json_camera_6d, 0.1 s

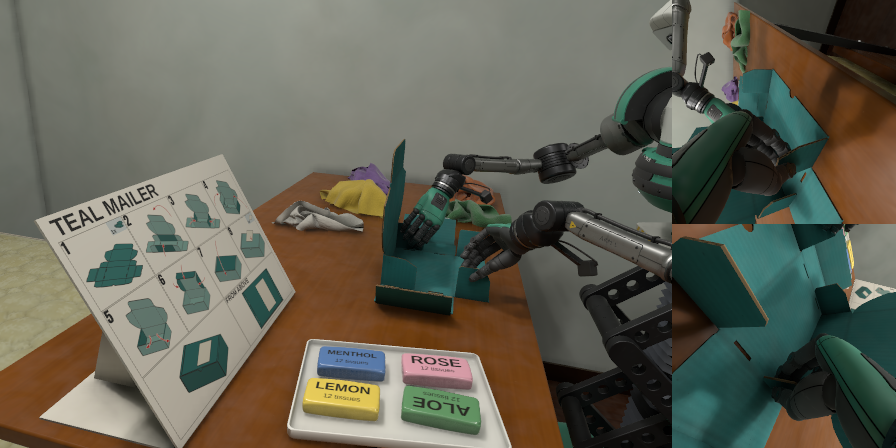R 198 45 1172, -48 72 50, -25 43 -87, 0, tips 17 41 123, 22 53 125, 5 53 124, -12 52 121, -28 51 110. L 274 101 922, -66 64 39, -33 22 -92, 0, tips 16 -41 124, 21 -54 125, 2 -51 124, -12 -49 121, -27 -50 109. Base. Camera 434, 5 -95 -32
{"right": {"position": [0.198, 0.045, 1.172], "rotation": [0.839, 0.543, 0.026, -0.254, 0.433, -0.865], "gripper": 0.000, "thumb": [0.017, 0.041, 0.123], "index": [0.022, 0.053, 0.125], "middle": [0.005, 0.053, 0.124], "ring": [-0.012, 0.052, 0.121], "little": [-0.028, 0.051, 0.110]}, "left": {"position": [0.274, 0.101, 0.922], "rotation": [0.680, 0.731, -0.063, -0.325, 0.223, -0.919], "gripper": 0.000, "thumb": [0.016, -0.041, 0.124], "index": [0.021, -0.054, 0.125], "middle": [0.002, -0.051, 0.124], "ring": [-0.012, -0.049, 0.121], "little": [-0.027, -0.050, 0.109]}, "base": [0.000, 0.000, 0.000]}

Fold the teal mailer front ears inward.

{"right": {"position": [0.198, 0.048, 1.174], "rotation": [0.843, 0.537, 0.024, -0.254, 0.436, -0.863], "gripper": 0.000, "thumb": [0.020, 0.073, 0.105], "index": [0.019, 0.032, 0.114], "middle": [0.005, 0.045, 0.120], "ring": [-0.012, 0.051, 0.121], "little": [-0.028, 0.052, 0.110]}, "left": {"position": [0.271, 0.099, 0.923], "rotation": [0.710, 0.700, -0.081, -0.325, 0.223, -0.919], "gripper": 0.000, "thumb": [0.020, -0.075, 0.104], "index": [0.019, -0.032, 0.114], "middle": [0.005, -0.043, 0.120], "ring": [-0.011, -0.044, 0.119], "little": [-0.028, -0.051, 0.109]}, "base": [0.000, 0.000, 0.000]}
